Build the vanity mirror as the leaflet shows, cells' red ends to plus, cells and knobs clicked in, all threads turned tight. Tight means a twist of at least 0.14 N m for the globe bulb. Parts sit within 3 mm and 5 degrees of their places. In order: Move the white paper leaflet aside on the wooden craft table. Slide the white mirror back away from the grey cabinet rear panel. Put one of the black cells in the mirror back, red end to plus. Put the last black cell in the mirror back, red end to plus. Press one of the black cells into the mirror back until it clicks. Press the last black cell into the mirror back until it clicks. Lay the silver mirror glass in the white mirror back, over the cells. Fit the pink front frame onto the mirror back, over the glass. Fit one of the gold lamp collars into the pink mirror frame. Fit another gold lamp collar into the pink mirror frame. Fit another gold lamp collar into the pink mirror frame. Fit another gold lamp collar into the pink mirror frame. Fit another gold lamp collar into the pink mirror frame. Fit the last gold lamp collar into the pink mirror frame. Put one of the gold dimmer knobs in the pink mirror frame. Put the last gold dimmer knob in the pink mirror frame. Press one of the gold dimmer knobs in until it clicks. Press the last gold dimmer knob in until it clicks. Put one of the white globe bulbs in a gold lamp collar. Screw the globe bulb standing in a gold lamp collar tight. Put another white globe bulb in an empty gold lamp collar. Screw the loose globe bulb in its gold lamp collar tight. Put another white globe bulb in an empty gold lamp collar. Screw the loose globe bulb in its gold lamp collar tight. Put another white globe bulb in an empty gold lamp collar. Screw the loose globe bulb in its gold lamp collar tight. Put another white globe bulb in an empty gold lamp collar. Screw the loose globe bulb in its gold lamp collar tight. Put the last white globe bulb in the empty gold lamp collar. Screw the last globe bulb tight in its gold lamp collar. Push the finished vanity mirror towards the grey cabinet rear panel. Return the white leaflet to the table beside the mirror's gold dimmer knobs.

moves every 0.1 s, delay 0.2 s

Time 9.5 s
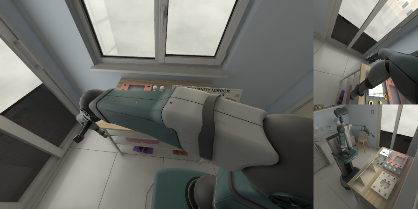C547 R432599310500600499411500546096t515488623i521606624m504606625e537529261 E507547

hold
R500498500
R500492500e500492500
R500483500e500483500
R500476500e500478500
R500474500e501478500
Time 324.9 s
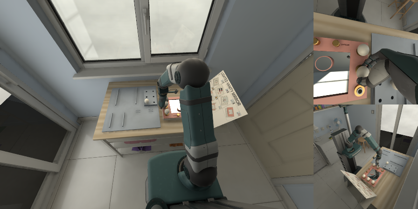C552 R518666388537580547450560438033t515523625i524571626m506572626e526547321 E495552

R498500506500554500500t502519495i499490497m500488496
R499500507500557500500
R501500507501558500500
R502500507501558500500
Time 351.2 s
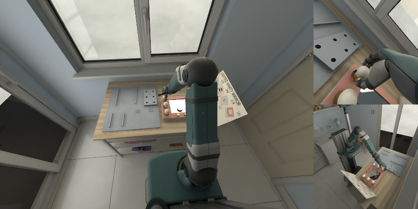C552 R517666406500600500487500599047t515516624i524578626m507578625e533547322 E495552

R496500504480474484500
R496501503478471484500
R496501503477469486500
R497501502477469489500
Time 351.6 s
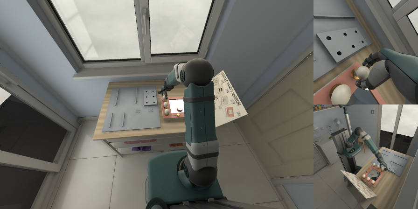C552 R517666407522596481461527588047t515516624i524578626m507578625e530552327 E495552

R497501501479472492500
R498501500483476495500t500502500i499499500m500499500
R498501499490477497500t500501500
R499500497496474499500i500499500
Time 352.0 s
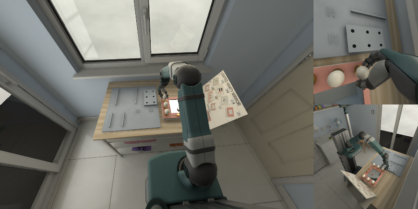C552 R516666407547582468436557552046t515516624i524578626m507578625e527564337 E495552

R499499495499464500500m500499500
R499500495500453500500
R499500494500448500500
R500500494500448500500
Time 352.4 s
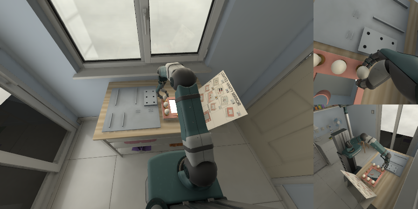C552 R516666407559580488422560515044t515517624i524577626m506577625e525564336 E495552

R502500494500448500500
R504500495500449500500t500505500i500494500m500495500
R503499497500458500500
R502499498500470500500i500494500m500495500
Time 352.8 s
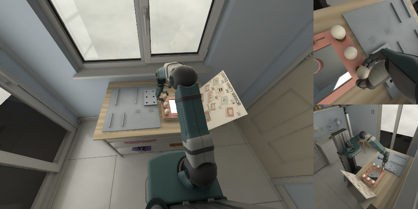C552 R516666406551580533433560456044t515517624i524577626m506576625e525558332 E495552

R501500499500484500500t500504500i500499500m500499500
Rt500501500i500498500m500499500
Rt500507499i499495499m500496499
Rt501514497i499492498m500493498
